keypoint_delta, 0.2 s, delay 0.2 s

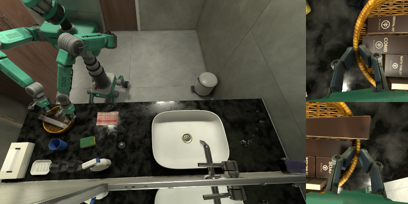R -797 993 379, -7 89 -45, -90 14 42, 9. L -600 993 325, -9 88 -46, -99 -5 10, 9. Base. Camera 1845, 1 90 43, 100 -1 0

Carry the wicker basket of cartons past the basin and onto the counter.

R501511501491501503507498496 L500511500510500500492499502 B500500500
